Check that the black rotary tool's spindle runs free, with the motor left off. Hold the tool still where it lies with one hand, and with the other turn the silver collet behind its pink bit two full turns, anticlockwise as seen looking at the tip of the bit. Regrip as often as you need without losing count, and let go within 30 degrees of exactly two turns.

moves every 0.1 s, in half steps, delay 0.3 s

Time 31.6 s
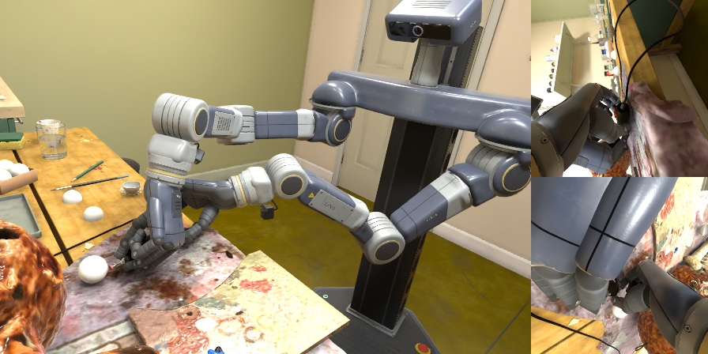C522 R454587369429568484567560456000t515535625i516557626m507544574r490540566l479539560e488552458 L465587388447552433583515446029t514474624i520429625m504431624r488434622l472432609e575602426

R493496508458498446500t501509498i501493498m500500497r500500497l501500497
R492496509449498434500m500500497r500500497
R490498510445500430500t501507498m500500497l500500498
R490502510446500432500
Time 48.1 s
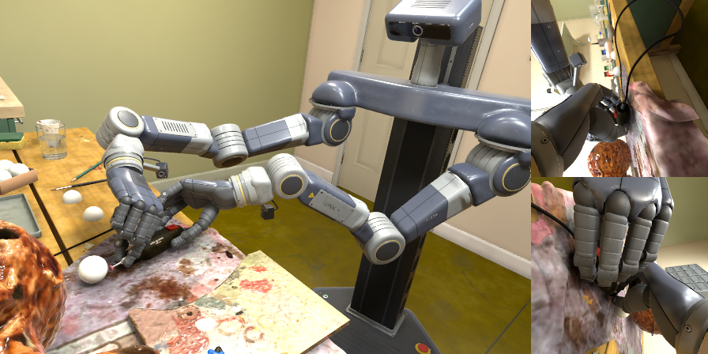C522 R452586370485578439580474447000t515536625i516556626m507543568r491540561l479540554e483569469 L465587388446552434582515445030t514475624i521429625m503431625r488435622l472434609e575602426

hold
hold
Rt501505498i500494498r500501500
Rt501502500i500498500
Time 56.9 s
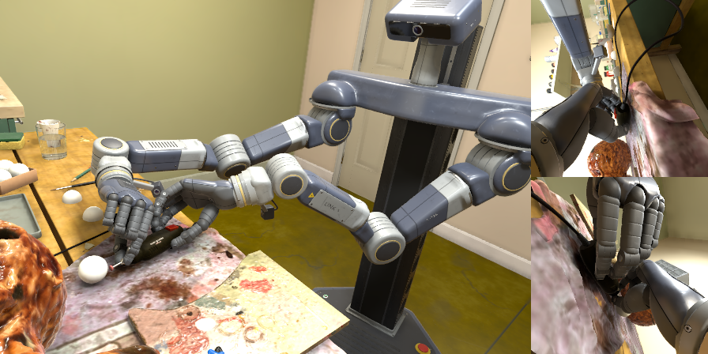C522 R452587370501567426571447453000t515536624i516557625m506544566r490541560l479541554e485577470 L465586388446552434582514445030t515475624i521429625m504431625r488435622l472434609e575602426

Rt500498500i500501500
Rt500497500i500503500
Rt501496500i500504500
Rt500493500i499508500m500500502r500500502l500500501
Rt500493500i499506500l500499503
Rt500493500i499504500m500500502l501498503
Rt501493500m500500502r500500502l501499503
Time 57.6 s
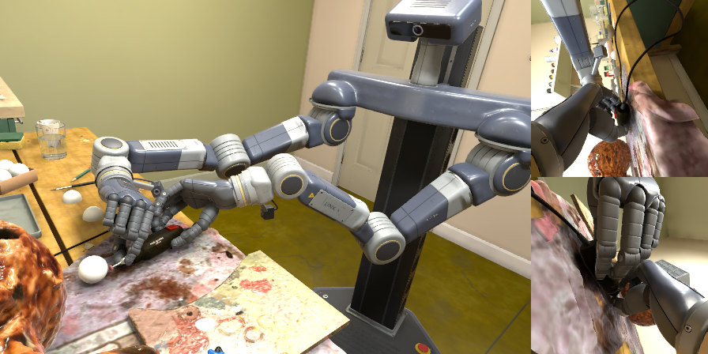C522 R452587370501567426571447453004t515533624i516560625m506544566r490541560l479541554e485577470 L465586388446552434582515445030t515475624i521429625m504431625r488435622l472434609e575602426

Ri500501500m500500502r500500502l500500502
Rt501494501m500500502r500500502l500500502
Rm500500502r500500502
R501498502t502494502m500500502
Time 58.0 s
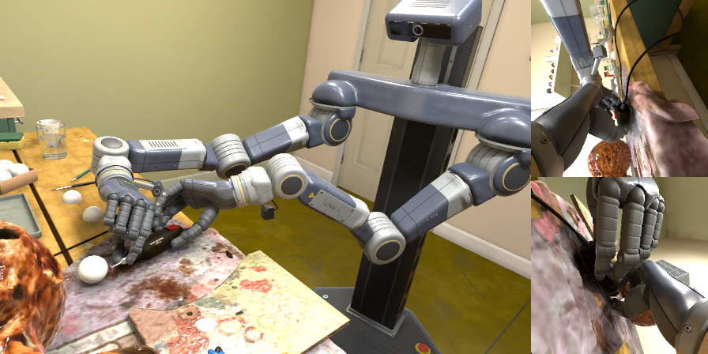C522 R452587370501567426571447454010t514529623i515566625m506544569r490541563l479539558e485576469 L465586388446552434582515445030t515475624i521429625m504431625r488435622l472434609e575602426

R497494504t502494502m500500502r500500502
R496488505m500500502r500499501
R496482505m500500502
R498474505t501499500m500500502
R498468505t499503499
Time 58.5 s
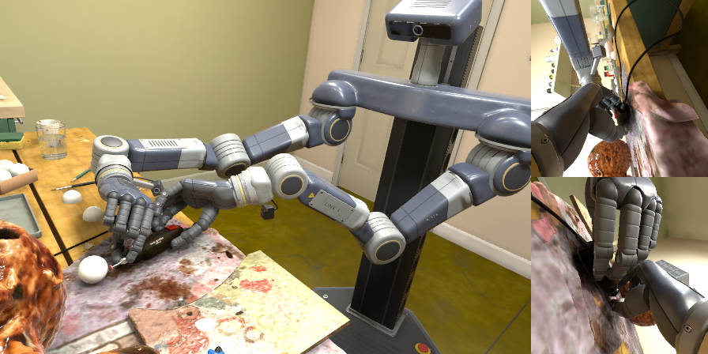C522 R452586371501567426571447453013t515526624i515566625m506544572r490541565l479539559e485576470 L465587388446552434582515445030t515475624i521429625m504431625r488435622l472434609e575602426

R501468506t499504499
R505470504
R504478503
hold
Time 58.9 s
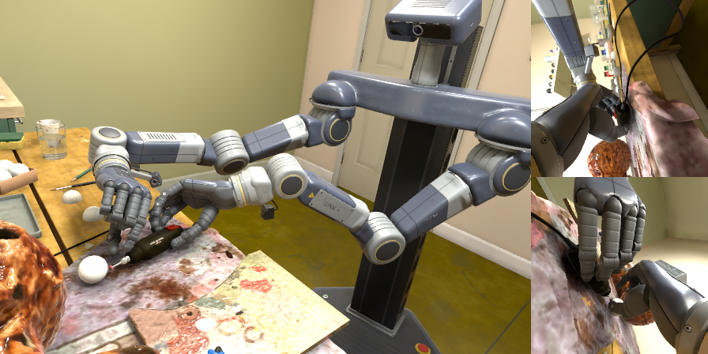C522 R450581372501567426571447453016t516524625i515566625m507543574r490540566l479539559e484573470 L465586388446552434582514445030t515475624i521429625m504431625r488435622l472434609e575602426

R503498501
hold
hold
R502492508t500491500i500509500 L503508501t502493499i500506499m500501500
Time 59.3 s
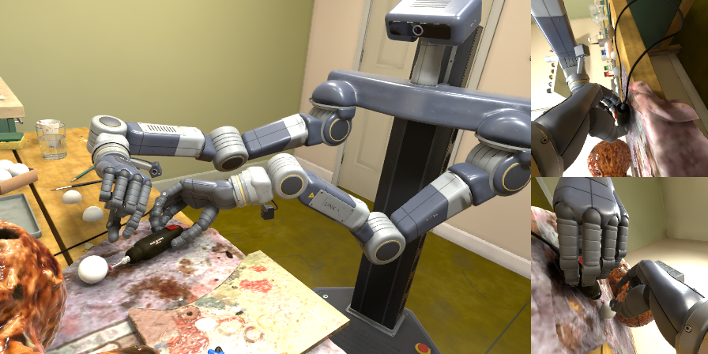C522 R451577372501567426571447453013t515527624i515566625m507543574r490540566l479539559e483572470 L465586388446552434582514445030t515475624i521429625m504431625r488435622l472434609e575602426

R502484515t500483500i500518500 L503506501t500501500i500501500m500501500
R499478519t500476500i500524500 L502502499t500501500i500499500m500498500r500498500l500498500
R497476520t500474500i500526500 L502496499t500502500i500497500m500497500r500497500l500497500
R498474522t500480499i500518499 L504488500t500503500i500496500m500495500r500495500l500495500e494494506
R499472526t500486498i500512498e489488518 L505480502t501509500i500493500m500492500r500489500l500488500
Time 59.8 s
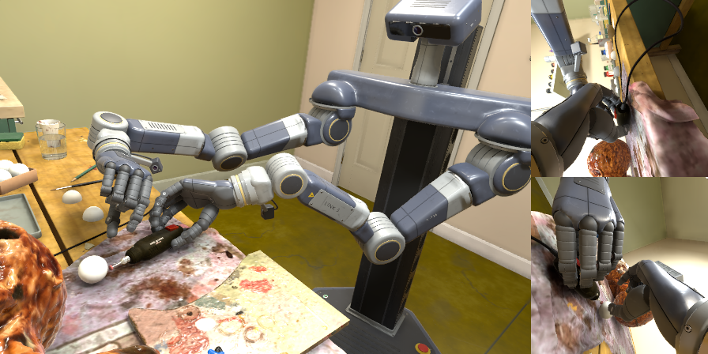C522 R450575374501567426571447453031t515515624i515579626m507543574r490540566l479539559e483572471 L465587388447553434582514445032t514476624i521428626m504431625r488435622l472434609e575602426

R498468529i500505498 L506472506t501516500i500486500m500485501r500484500l499480500
R498468529t500496499 L508468507t501522500i500480500m500480501r500478500l500480499
R499472523i500503499 L518466508t500524499i500477499m500476500r500477501l501482495
R497478520 L527464508t500519499i500483499m500481500r500477500l501487494
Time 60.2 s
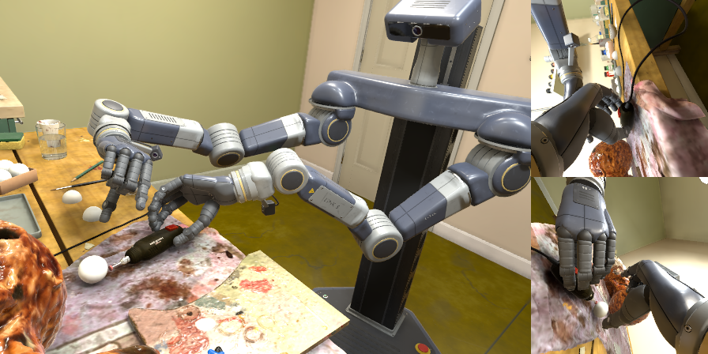C522 R449569379501567426571447453067t515490624i515602625m507543574r490540566l479539559e481571475 L465584388447553434582514445045t515482624i521422626m504423625r488426622l472423610e574601427

R499480519 L538464511t500512498i500491498r500486499
R503480517 L546462513i500497499
R503486510 L552464514l499494497
L554466513l499494497
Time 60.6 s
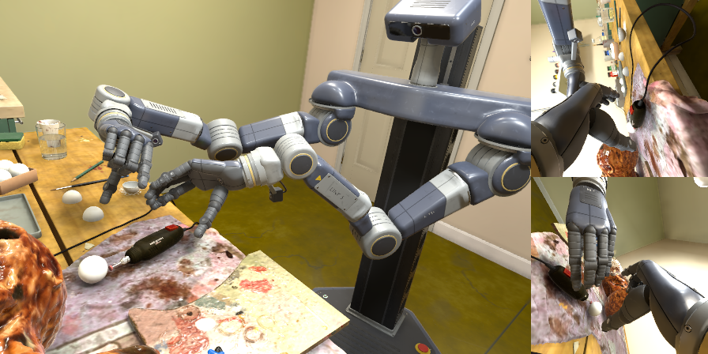C522 R448564385501567426571447453071t515488623i515605624m507543574r490540566l479539559e480569479 L470576390447553434582514445096t515510624i521395625m504396626r488396623l473403606e573599427

L547472510
R503500501 L536478507
L521486504
hold
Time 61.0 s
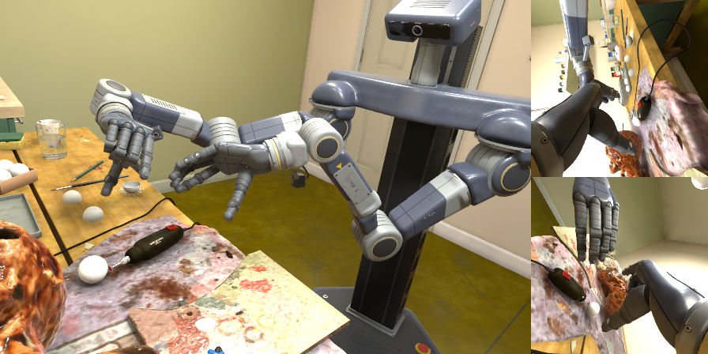C522 R448562386501567426571447453072t515488623i515605624m507543574r490540566l479539559e479568480 L481569392447553434582514445096t515513623i521396625m504394626r487393622l472397603e574601428

L503498501
hold
hold
hold
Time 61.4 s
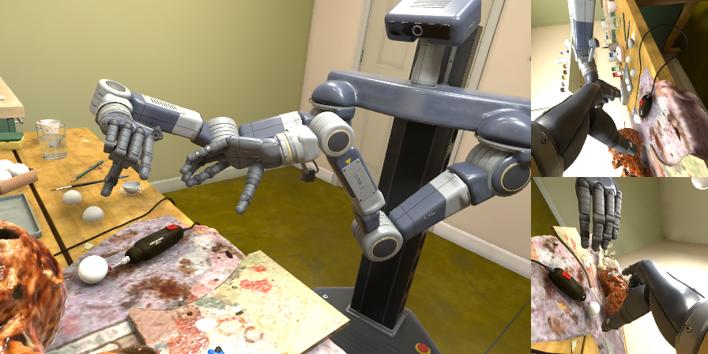C522 R448562386501567426571447453072t515488623i515605624m507543574r490540566l479539559e479568480 L484567393447553434582514445096t515513623i521396625m504394626r487393622l472396602e574601428

hold
hold
hold
hold
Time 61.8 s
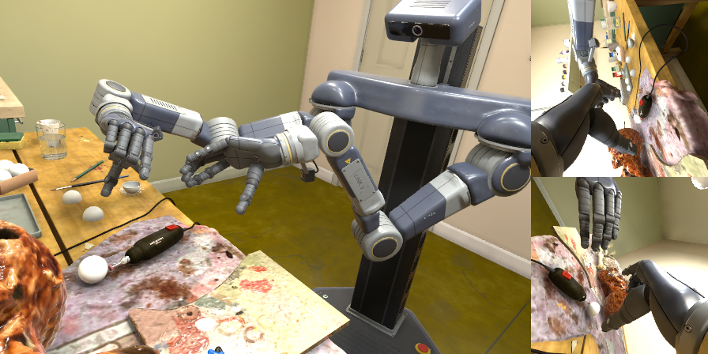C522 R448562386501567426571447453072t515488623i515605624m507543574r490540566l479539559e479568480 L484567393447553434582514445096t515513623i521396625m504394626r487393622l472396602e574601428

hold
hold
hold
hold
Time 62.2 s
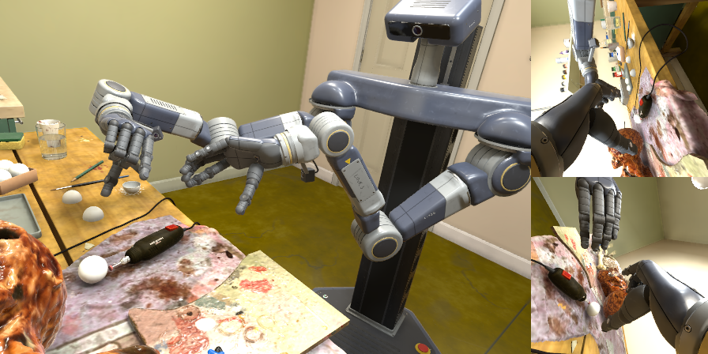C522 R448562386501567426571447453072t515488623i515605624m507543574r490540566l479539559e479568480 L484567393447553434582514445096t515513623i521396625m504394626r487393622l472396602e574601428

done
